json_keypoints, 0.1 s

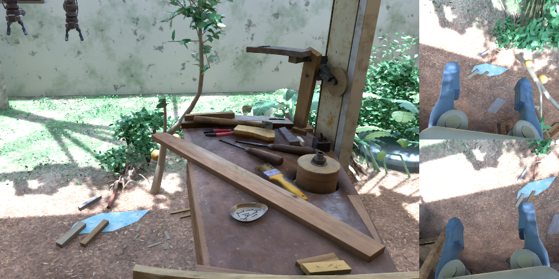R 309 37 268, 0 0 -100, 0 100 0, 72. L 200 309 216, 0 0 -100, 0 100 0, 72. Base. Camera 2513 697 585, -90 16 -41, 17 98 2
{"right": {"points": [308.5, 36.6, 388.0, 308.7, -9.4, 268.0, 308.6, 82.6, 268.0]}, "left": {"points": [200.0, 308.7, 336.0, 200.0, 354.6, 216.0, 200.0, 262.6, 216.1]}, "base": [0.0, 0.0, 0.000]}

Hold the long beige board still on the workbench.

{"right": {"points": [308.9, 36.8, 388.1, 309.0, -9.2, 268.1, 308.9, 82.8, 268.2]}, "left": {"points": [200.3, 308.9, 336.2, 200.4, 354.9, 216.2, 200.4, 262.9, 216.2]}, "base": [41.6, 10.1, 0.011]}
